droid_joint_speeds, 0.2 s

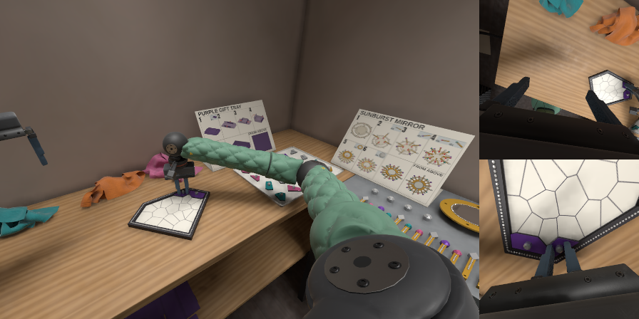R joints 53 58 -49 106 -106 102 -105, 742 -410 28, 0 1 -100, 59 81 0, 21. L joints 105 25 -89 92 -77 96 -112, 788 -10 294, 0 0 -100, 0 -100 0, 110. Torso joints 546. Base. Camera 125 -71 551, 59 -64 -49, -74 -68 1

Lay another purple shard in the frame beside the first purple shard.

[0.04, 0.00, 0.01, 0.02, 0.03, 0.05, 0.02, 0.76, 0.00, 0.00, 0.00, 0.00, 0.00, 0.00, 0.00, 0.00, 0.000, 0.000, 0.000, 0.00]
